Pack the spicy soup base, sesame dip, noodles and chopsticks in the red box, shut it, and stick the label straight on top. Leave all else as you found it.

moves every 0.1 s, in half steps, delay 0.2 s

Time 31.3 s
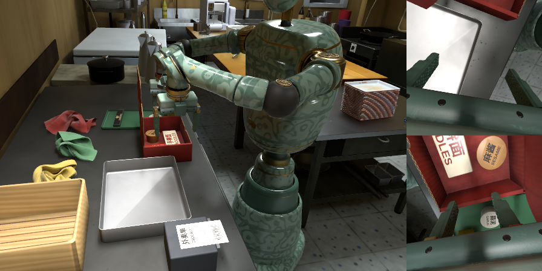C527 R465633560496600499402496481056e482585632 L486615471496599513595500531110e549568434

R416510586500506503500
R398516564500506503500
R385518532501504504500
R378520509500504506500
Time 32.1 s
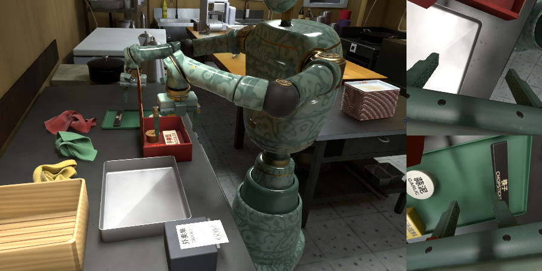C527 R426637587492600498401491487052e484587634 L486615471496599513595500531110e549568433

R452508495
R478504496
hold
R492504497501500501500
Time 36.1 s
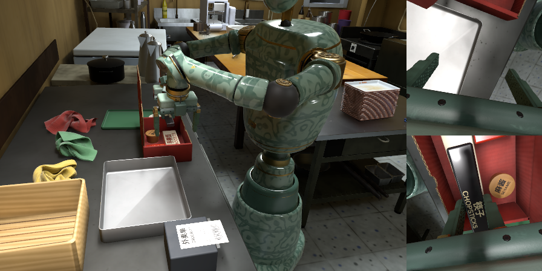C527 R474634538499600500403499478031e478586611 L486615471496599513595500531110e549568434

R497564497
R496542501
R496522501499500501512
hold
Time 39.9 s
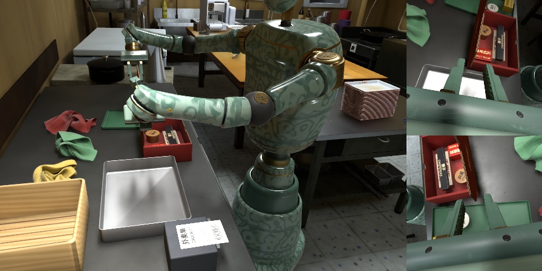C527 R437607573514577437402500478033e487584643 L461608474483561577598500522032e538580446

R506540462 L487538539
R504546463 L484538545500498500500
R503540470497500500500 L486534538
R502532479497500500468 L489526529500500500468
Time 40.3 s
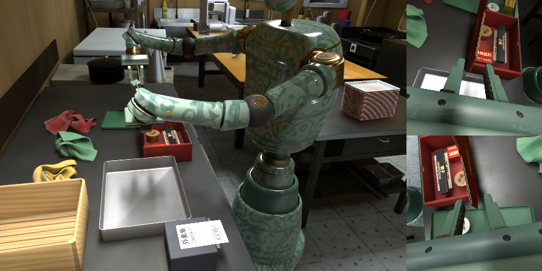C527 R439611567515577438402501478033e487587641 L460613479483561577598500522032e538584447

R499518490500500500500 L491516514
R496508498 L493506504
hold
hold
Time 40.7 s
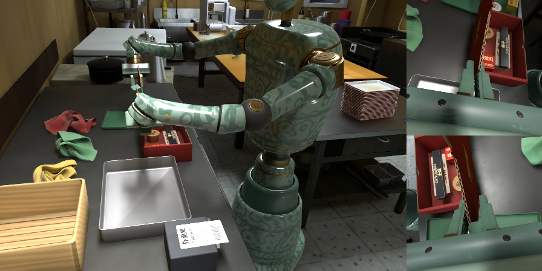C527 R440618563515576437403500478004e487590639 L458618486482561577597500522002e537587450

hold
hold
R501502501500520500500 L503502503500480497500
R510502502500540500500 L508502506500462497500
R515500502500544500500 L515502508500456497500
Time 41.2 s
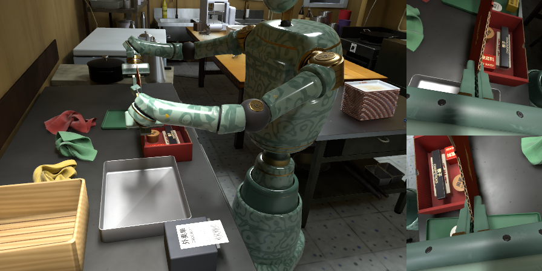C527 R440618562513576437402501480003e487590639 L458618485481562576597500525002e537587450

R515502502500544500500 L514502509500454497500
R511504500500546500500 L512506510500454497500
R511504498499548501500 L511504512500454500500
R513502496499546501500 L512504513500456500500
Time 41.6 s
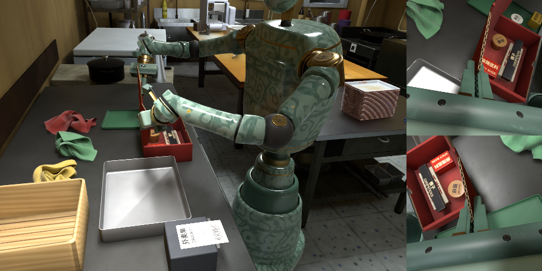C527 R443617563491576436401500513003e493590650 L461618487456562565583500556002e551592437

R514502498499546501500 L511506515499456499500
R512504495499546501500 L509506516500456500500e535506482
R510504493497544503500 L508506517500458500500e527520494
R510504493497544503500 L508508517500458500500
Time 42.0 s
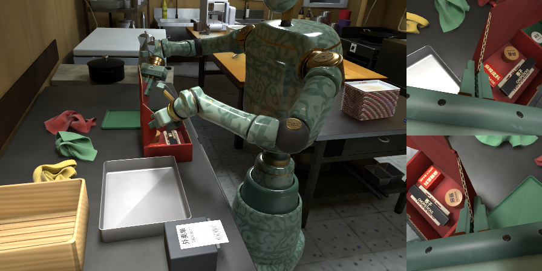C527 R447618562468576443412498548003e498589656 L464618489434560545558502581002e560592431

R512506492498544504500 L506510519501458501500
R510506491497544506500 L505510517501458504500
R510508491494542505500 L503512519501458504500
R510510491494542508500 L503512519501458507500
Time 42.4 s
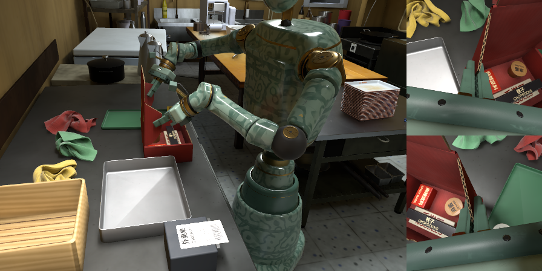C527 R451618560447573457434497575003e497590655 L467618493420557521527503596002e560598434

R512510489493540510500 L503514519501460510500
R513512488491538514500 L505516517504460516500
R515516489488536519500 L508520517502462520500
R519522494485528525500 L512524516500470527500e530552532
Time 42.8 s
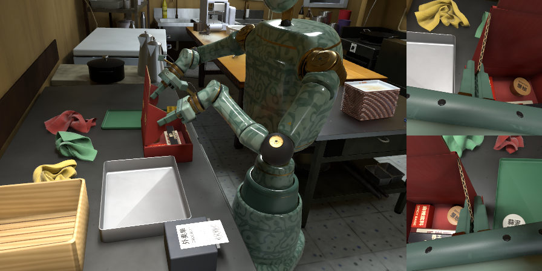C527 R454619558430566474463497593003e494598646 L470619496413549494494503600002e556610445

R521524497485520530500 L518528514500480533500e541540512
R523530501486510535500 L521534511496490537500e548530494
R524536505487504539500 L522538509493496539500e552522485
R522538507490500539500 L521540508490498539500e547516484
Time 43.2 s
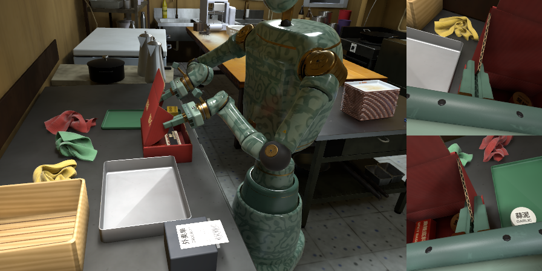C527 R459622557413546484482501598003e497609638 L474622499407527475473498596002e559622455

R518536505491500535516 L515536508491500535500
R510526502493498520500 L507526505493500520500
R501514501 L500512503498500504500
hold
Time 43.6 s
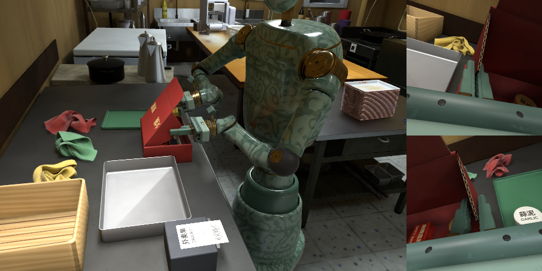C527 R465629558403518482482503598019e502615640 L479629501404497474474496596002e566626456

R498506504501500499500
R514510506504496502500
R532514511507492502500
R539514513510490502500
